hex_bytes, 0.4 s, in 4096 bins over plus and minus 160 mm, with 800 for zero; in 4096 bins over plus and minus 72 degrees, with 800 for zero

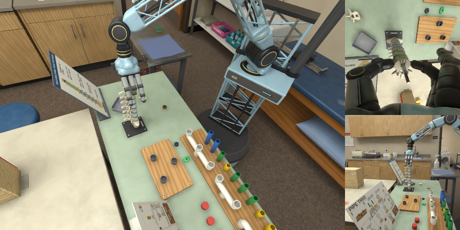R -154 613 636, 8 98 -17, 42 -19 -89, 40, tips 0 -32 158, 30 95 177, 0 31 160, -30 95 176. Base. Camera 934, 6 78 62, 100 -8 0

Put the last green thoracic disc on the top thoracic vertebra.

7FF8017FB800800800A7B8007C882680090476380084382780091275D800800800
